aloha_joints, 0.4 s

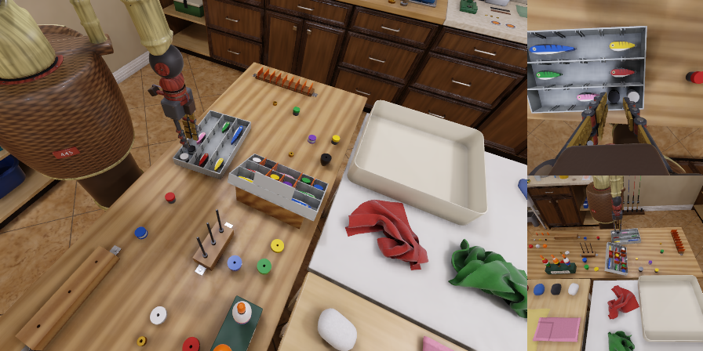R joints -60 20 47 105 -1 7 17, 232 349 77, 1 0 -100, 70 -72 0, 32. Torso joints 420. Base. Camera 880 292 707, -52 29 -81, 43 90 5
[-1.047, 0.345, 0.828, 1.829, -0.024, 0.131, 0.298, 0.24, 0.420, 0.000, 0.000, 0.000]

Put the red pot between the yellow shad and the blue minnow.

[-0.850, 0.330, 0.808, 1.844, -0.013, 0.155, 0.092, 0.34, 0.420, 0.000, 0.000, 0.000]
